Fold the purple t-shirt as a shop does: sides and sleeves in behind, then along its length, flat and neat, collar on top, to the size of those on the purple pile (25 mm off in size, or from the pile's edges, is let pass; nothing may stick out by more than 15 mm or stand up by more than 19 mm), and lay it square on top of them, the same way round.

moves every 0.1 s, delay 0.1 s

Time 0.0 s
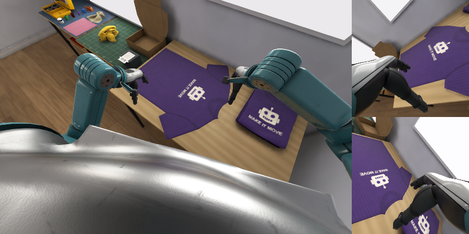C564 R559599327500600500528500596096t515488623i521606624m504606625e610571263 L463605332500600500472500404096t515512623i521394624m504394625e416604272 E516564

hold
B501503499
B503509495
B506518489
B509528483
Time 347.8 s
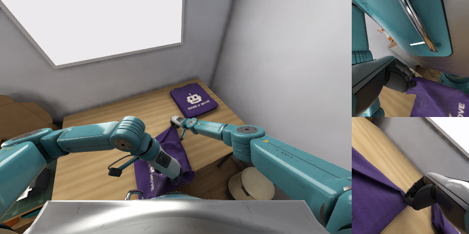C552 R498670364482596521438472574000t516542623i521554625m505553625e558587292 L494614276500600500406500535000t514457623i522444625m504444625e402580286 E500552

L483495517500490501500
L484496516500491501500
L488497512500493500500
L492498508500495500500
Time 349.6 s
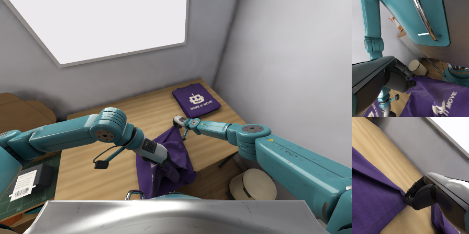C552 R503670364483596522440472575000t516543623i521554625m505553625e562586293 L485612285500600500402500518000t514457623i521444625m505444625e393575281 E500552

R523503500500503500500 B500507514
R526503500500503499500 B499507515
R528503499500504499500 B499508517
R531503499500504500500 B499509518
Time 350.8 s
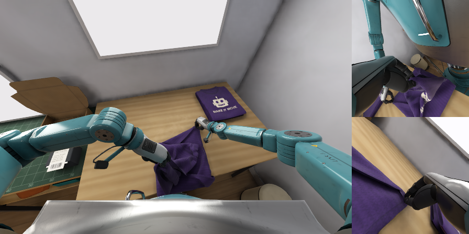C552 R541670361486596525455472585000t516543623i521554626m505553625e592584286 L485612285500600500402500518000t513457623i521444625m505444625e393575282 E500552

R539503492499506500500 B499512524
R538503491499505499500 B499511524
R537503491500505499500 B499511523
R537503490500505500500 B499511523
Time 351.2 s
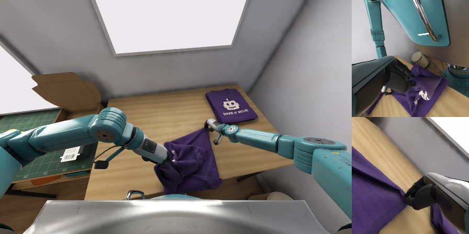C552 R556670358489596525461472588000t516543623i521554626m505553625e601584279 L485612285500600500402500518000t513457623i521444625m505444625e393575282 E500552

R535503490500505500500 B499511522
R533503490500504500500 B499510521
R532503490500504500500e514499485 B499510520
R530503490500504500500e512498486 B499509519
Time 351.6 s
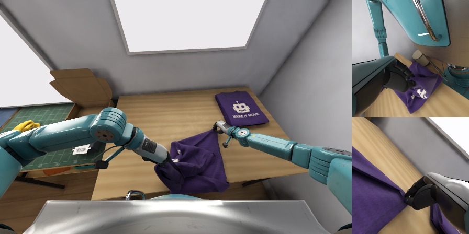C552 R570670354490596526467472590000t516543622i521554626m505553625e609584272 L485612285500600500402500518000t513457623i521444625m505444625e393575282 E500552

R528503490500504499500e511500486 B499508517
R525503490499504499500e509501485 B499508516
R523503491499503500500e508502486 B499507515
R520503492500503500500 B499506513
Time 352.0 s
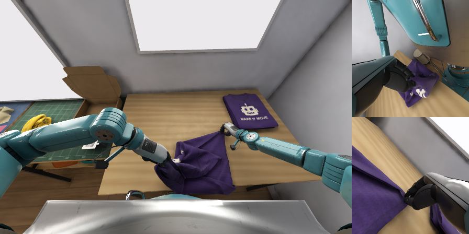C552 R580670350492596526473472592000t516543622i521554626m505553625e613583267 L485612285500600500402500518000t513457623i521444625m505444625e393575281 E500552

R517503493 B499505511
R515503493500502499500 B500504509
R512503494 B500504507
R509503496499501500500 B500503505
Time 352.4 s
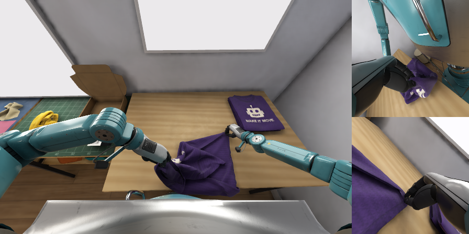C552 R587670348493596527475472593000t516543622i521554626m505553625e615584262 L485611285500600500402500518000t513457623i521444625m505444625e393575281 E500552

R506503497 B500502503
hold
R502503499
hold
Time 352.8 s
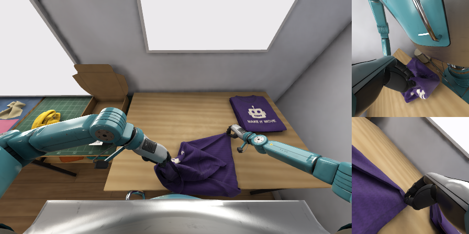C552 R589670347493596527476472593000t516543622i521554626m505553625e616584261 L485612285500600500402500518000t513457623i521444625m505444625e392575281 E500552

hold
hold
R500500500500500500500
hold
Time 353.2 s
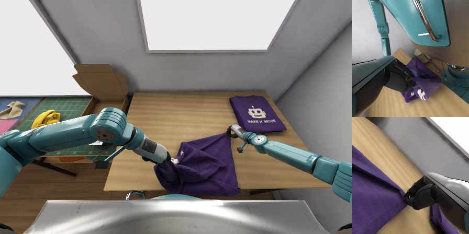C552 R589670347493596527476472593000t516543622i521554626m505553625e616584261 L485612285500600500402500518000t513457623i521444625m505444625e392575281 E500552

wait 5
L499501501500499500500
L497502501
L495503502500497500500
L493504504500495499500
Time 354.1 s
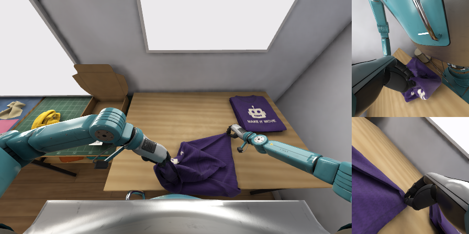C552 R589670347493596527476472593000t516542623i521554626m505553625e616583261 L484612285500600500401500517000t513457623i521444625m505444625e392575280 E500552

L490506506500494499500
L487507506500493499500
L484509508500490499500
L482511508500489499500
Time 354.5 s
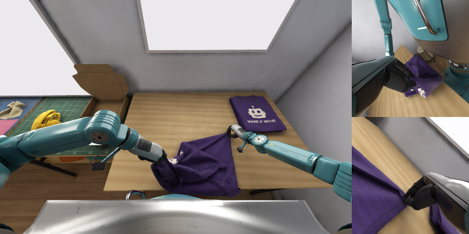C552 R589670347493596527476472593000t516542623i521554626m505553625e616583261 L480614287501600500400501509000t513457623i521444625m505444625e387574275 E500552

L480512509500487499500
L479513510500486499500
L479514510500485498500
L479514509501485498500
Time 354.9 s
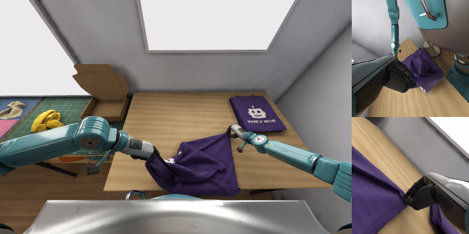C552 R589670347492596527476472593000t516542623i521554626m505553625e616583261 L472619291503600500401503490000t513457623i521444625m505444625e380571266 E500552

L479514507501484498500
L481514506501484499500
L482513505501484499500
L483513504501484498500
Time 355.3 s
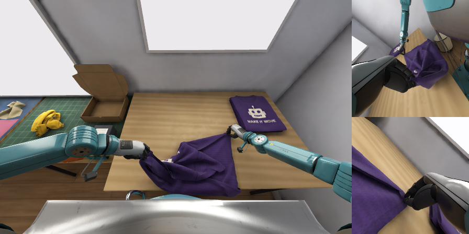C552 R589670347492596527476472593000t516542623i521554626m505553625e616583261 L464625294505600502405506468000t512457623i521444625m505444625e374568257 E500552

L484513502501484498500
L485513501501484499500
L487513501501484499500
L487513501501484499500
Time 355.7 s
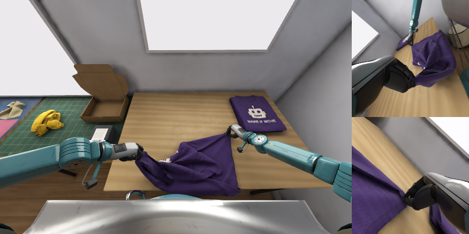C552 R589670347493596527476472593000t516542623i521554626m505553625e616583261 L457631296507600505416509447000t512457623i521444625m505444625e371566249 E500552

L488512501502484498500
L488512501502484499500
L488512501501484499500
L489511501501484499500
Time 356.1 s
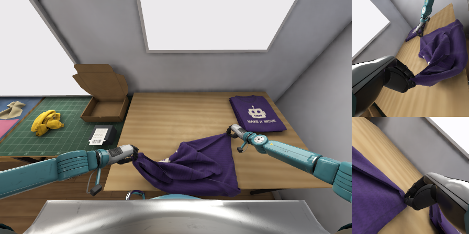C552 R589670347492596527476472593000t516542623i521554626m505553625e616583261 L452636296508599508430511429000t512457623i521445625m505444625e370567243 E500552

L489511501502484499500
L489511500502483500500
L489511499501483500500
L489511499501484499500
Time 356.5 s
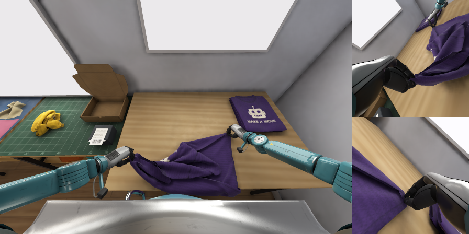C552 R589670347493596527476472593000t516542623i521554626m505553625e616583261 L447641297507599512449514415000t511457623i521445625m505444625e371570238 E500552

L490511499502484500500
L490510498502485500500e506511489
L491509498501486500500
L493508498501488500500
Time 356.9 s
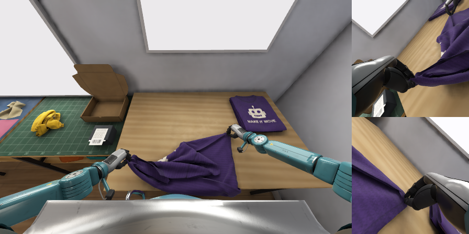C552 R589670347493596527476472593000t516542623i521554626m505553625e616583261 L442645296505599515470516406000t511457623i521445625m505443625e373574232 E500552

L494507498501489500500
L495505498501491500500
L496504499500493501500
L497503499500494501500
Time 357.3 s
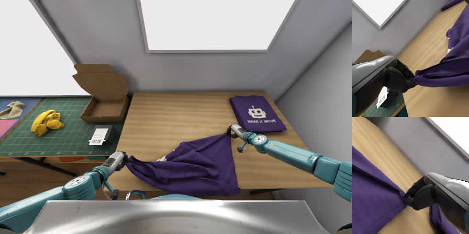C552 R589670347493596527476472593000t516542623i521554626m505553625e616583261 L439648295503598517485517403000t511457623i521445625m505443625e375578228 E500552

L498502499500496500500
L499502499500498500500
L499501500500499500500
hold
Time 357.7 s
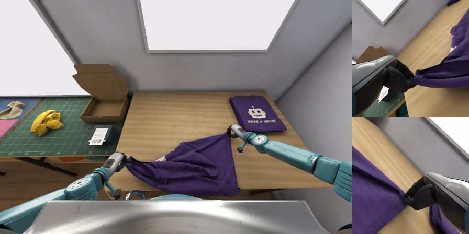C552 R589670347493596527476472593000t516542623i521554626m505553625e616583261 L438649295501598517491517402000t511457623i521445625m505443625e377580227 E500552

hold
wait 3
R501502501
hold
R501501503
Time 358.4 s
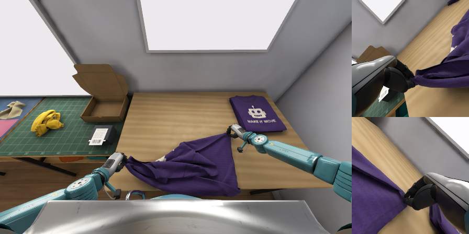C552 R589670347492596527476472593000t516541623i521554626m505553625e616583261 L438649295501599517492517402000t511457623i521445625m505443625e377580227 E500552

R501501505
R500502506
R500502507
R501502508
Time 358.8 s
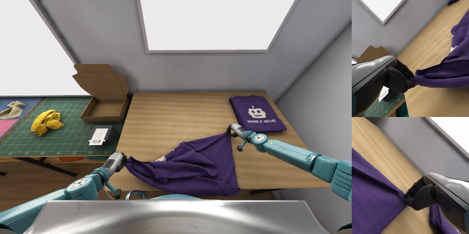C552 R589670349492596527476472593000t516541623i521554626m505553625e615584262 L438649295501598517492517402000t511457623i521445625m505443625e377580227 E500552

R501502508
R501502508
R501502508
R501502508
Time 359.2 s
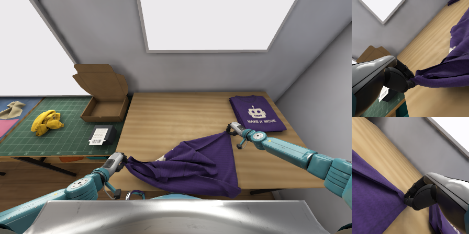C552 R589670352492596527476472593000t516541623i521554626m505553625e613585264 L438649295501598517492517402000t511457623i521445625m505443625e377580227 E500552

R500502508
R500502508
R501502508
R501502507
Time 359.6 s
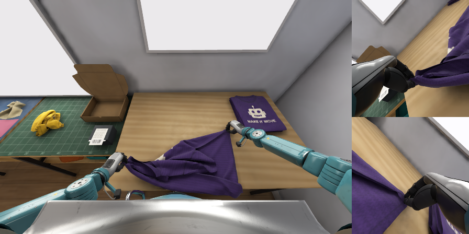C552 R589670355492596527476472593000t516541623i521554626m505553625e611586266 L438649295501598517492517402000t511457623i521445625m505443625e377580227 E500552

R500502506
R501502505
hold
R500502501
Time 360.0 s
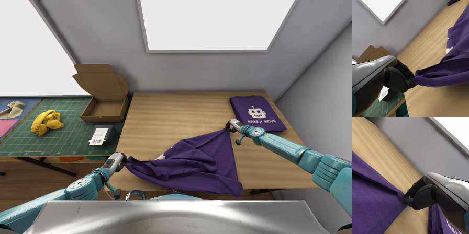C552 R590670357492596527476472593000t516541623i521554626m505553625e610587267 L438649295501598517492517402000t511457623i521445625m505443625e377580227 E500552

hold
hold
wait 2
R500499501
R500496500t499497501i500501500m500501500
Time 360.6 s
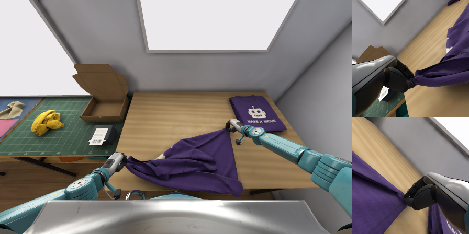C552 R590670358493596527476472593000t516541623i521554626m505553625e610587267 L438649295501598517492517402000t511457623i521445625m505443625e377580227 E500552

R501490500t499496501i500503500m500503500
R502485498t500497501i500504500m500504500
R503480495t500495500i500506500m500506500 L500500500
R504479491t500497500i500503500m500503500
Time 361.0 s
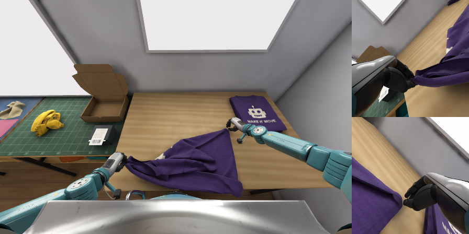C552 R590665357493596527476472593005t515537624i521557625m505557625e613582268 L438649295501599517492517402000t511457623i521445625m505443625e377580227 E500552

R506476483501500500500t500495500i500505500m500505500
R507475474502499500500t500497500i500502500m500502500
R508477466503497501500t500496500i500504500m500504500
R508481463504497502500e521486464
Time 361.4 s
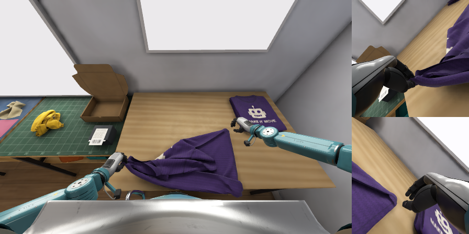C552 R593655348493595529475470592014t515532624i521561625m505561625e623570264 L438649295501599517492517402000t511457623i521445625m505443625e377580227 E500552

R506488463504497502500t500496500i500504500m500504500
R504494464504496501500
R504499463503496501500t500497500i500503500m500503500
R504500462503496501500t500498500m500502500
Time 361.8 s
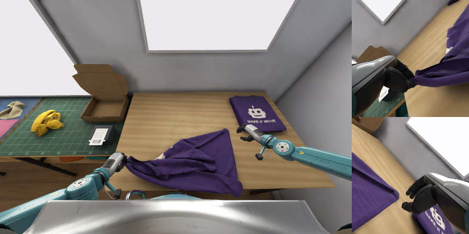C552 R595651333490594534471465589022t515528624i521565625m505565625e630566250 L438649295501599517492517402000t511457623i521445625m505443625e377580227 E500552

R503501462503495502500t500497500i500503500m500503500
R503502461504495502500
R502501460504495502500t500497500i500502500m500502500
R502501460503495502500i500502500m500502500
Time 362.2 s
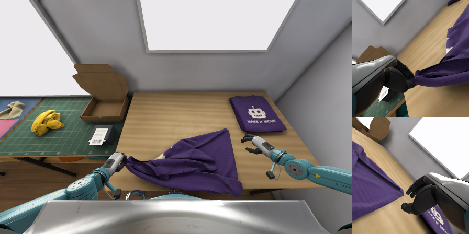C552 R596651317486591538467459585028t515526624i521568625m504568625e633561241 L438649295501599517492517402000t511457623i521445625m505443625e377580227 E500552

R502501461503496502500
R501502461503496501500
R500505462503496501500
R501507463503496502500
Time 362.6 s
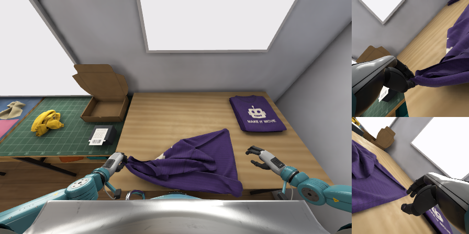C552 R597651300481589541462455581031t515524624i521570625m504570625e634556237 L438649295501599517492517402000t511457623i521445625m505443625e377580227 E500552

R500509468502497502500
R499510472502498501500
R499510478501498501500
R499508483501498501500
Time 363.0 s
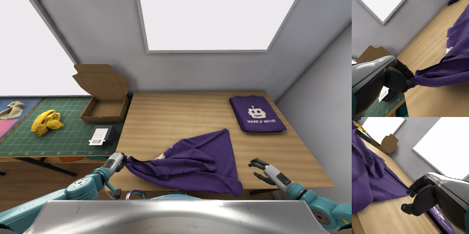C552 R596655287478587544460451577031t515524624i521570625m504570625e634557235 L438649295501599517492517402000t511457623i521445625m505443625e377580227 E500552

R500506489
R500504493
R500502497
hold
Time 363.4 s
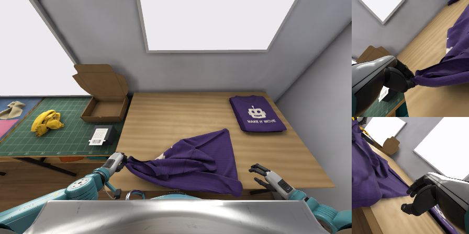C552 R596657283476587544459450577031t515524624i521570625m504570625e634559234 L438649295501599517492517402000t511457623i521445625m505443625e377580227 E500552

hold
R499500500
R498500500499502499500
R496500499498504499500t501505500i500497500m500499500
R494499498497505498500t501502500i500498500m500498500
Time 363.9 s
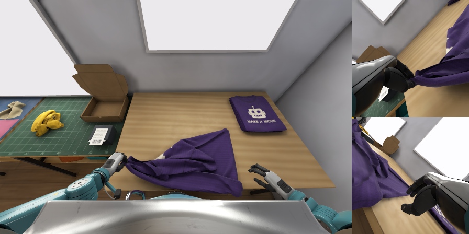C552 R595657283478587544460451578031t515524624i521570625m504570625e634559234 L438649295501599517492517402000t511457623i521445625m505443625e377580227 E500552

R491500496495507497500t501505499i500497499
R489500496494508497500t501513497i500492498m500495499
R488500495493510497500t500499500i500501500m499500500
R487500496493511498500t500506498i500496499m500498499
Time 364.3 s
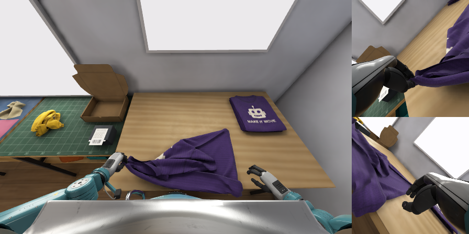C552 R592657281485591539467458585017t516533623i521564624m504566625e634558233 L438649295501599517492517402000t511457623i521445625m505443625e377580227 E500552

R487501495492511498500t499496502i500502501m500499501
R487501495492510498500t500502500i500498500m500499500
R487501495492510498500t501513496i500492498m500495499
R488501496492511498500t500501501i500498501m500496500
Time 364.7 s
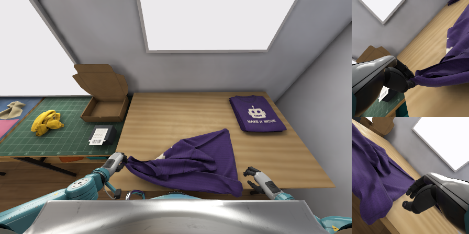C552 R587658279494595530480470593017t515532623i521564625m504566625e634559233 L438649295501599517492517402000t511457623i521445625m505443625e377580227 E500552

R488502496491511498500t500499500i500501500m500499500
R488503496491511499500t500506498i500496499m500497499
R487505496490512500500t500498501i500498500m500497500
R488507496490512500500t500506499i500495499m500498500
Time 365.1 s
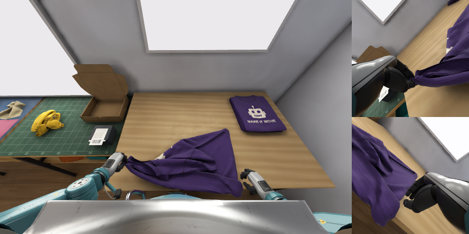C552 R582659276499598518496482598006t516539622i521559624m504561624e633563233 L438649295501599517492517402000t511457623i521445625m505443625e377580227 E500552

R488510496490511500500t499494502i500503501m500501501e494517506
R490512497491510500500t500499500i500501500m500500501e493517507
R494512498493508501500t501511496i499493498m500495498
R497512499496505501500t500498501i500501501m500499500
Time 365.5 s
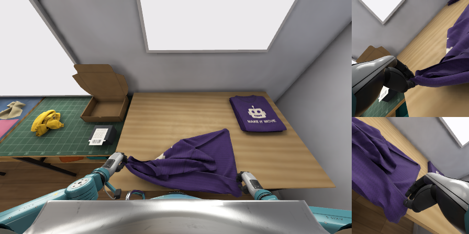C552 R577663274501600504511496599008t515537623i521559624m504561625e630570235 L438649295501599517492517402000t511457623i521445625m505443625e377580227 E500552

R499512500498503500500t500500501i500501500m500499499
R500511500t501509497i500494498m500496499
R501508500499501500500t500499500i500500501m500500501
R500505500t501505498i500496499m500498500
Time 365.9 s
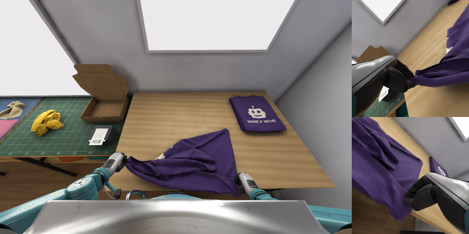C552 R577668274500600501515499599000t516544622i521555623m504556624e628574236 L438649295501599517492517402000t511457623i521445625m505443625e377580227 E500552

Rt501508497i500493498m500497499
Rt501506498i500495498m500498499
Rt500502500i500498500
Rt500499501i500499500m500501501
Rt500497501i500501500m500502501
R501500503t500497501i500501500
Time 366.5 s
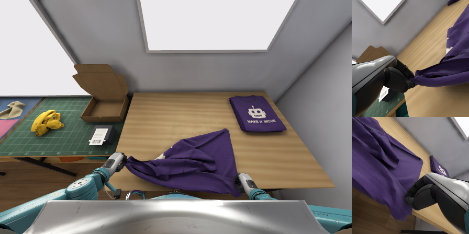C552 R577669274500600500516500599000t515544622i521555624m504555624e628574236 L438649295501599517492517402000t511457623i521445625m505443625e377580227 E500552

R501500506t500497502m500501501
R501500507t500497502i500501501
R501500506t500497501
R501500506t500499500
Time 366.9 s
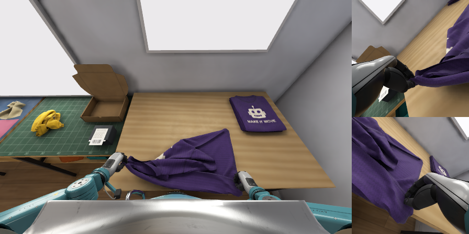C552 R577669276500600500516500599001t515540624i521556625m504556625e628574236 L438649295501599517492517402000t511457623i521445625m505443625e377580227 E500552

R501500507
R501500507
R501500507
R501500507
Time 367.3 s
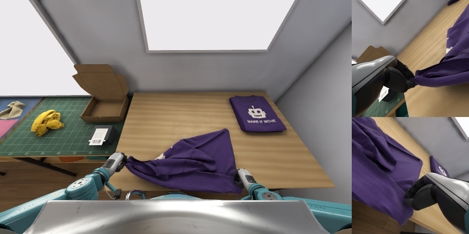C552 R578669279500600500516500599002t515539624i521556625m504556625e628574237 L438649295501599517492517402000t511457623i521445625m505443625e377580227 E500552

R501500507t500499500
R501500507
R501501506
R501501506
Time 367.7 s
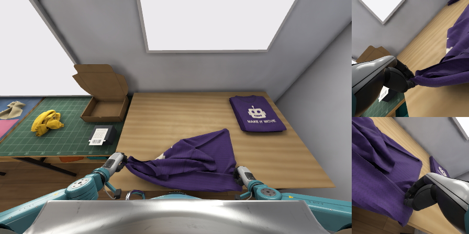C552 R578669282500600500516500599003t515538624i521556625m504556625e628574238 L438649295501599517492517402000t511457623i521445625m505443625e377580227 E500552

R501500507
R501500507
R501500506
hold
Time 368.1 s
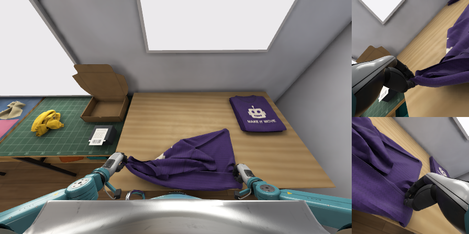C552 R579669285500600500516500599003t515538624i521556625m504556625e628575239 L438649295501599517492517402000t511457623i521445625m505443625e377580227 E500552

hold
R500500501
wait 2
R500498500
R500495500499499500500t500499500i500501500m500501500
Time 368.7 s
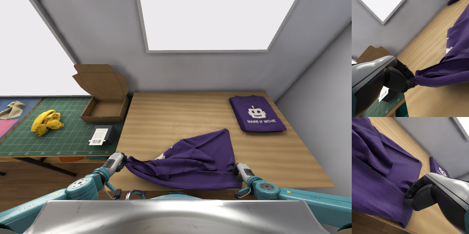C552 R579669285500600500516500599003t515538624i521556625m504556625e627575239 L438649295501599517492517402000t511457623i521445625m505443625e377580227 E500552

R499491500t500496500i500504500m500504500
R497488500498498500500
R495489500498497500500t500491500i500508500m500508500
R493492501497497501500t500496500i500503500m500503500
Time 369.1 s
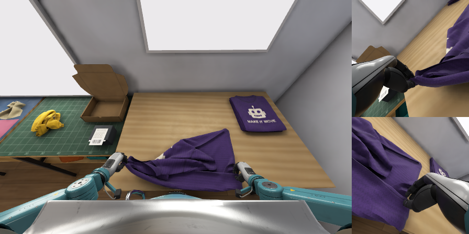C552 R578665285500600498513502599010t515535624i521560625m504560625e629572239 L438649295501599517492517402000t511457623i521445625m505443625e377580227 E500552

R489496502497497501500t500492500i500507500m500507500
R485498503497496500500t500497500i500503500m500503500
R482500503497496500500t500492500i500508500m500508500
R482500502497496500500t500497500i500503500m500503500
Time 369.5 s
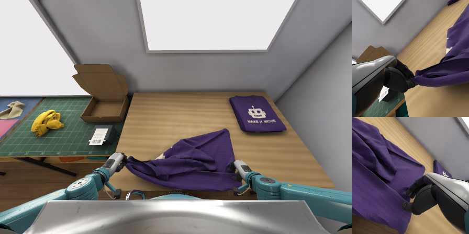C552 R573663286500600494508506599024t515528624i521566625m504566625e628573241 L438649295501599517492517402000t511457623i521445625m505443625e377580227 E500552

R487502502498497500500t500494500i500506500m500506500
R492505501499498500500
R496510500500498500500e496506505
R497512500
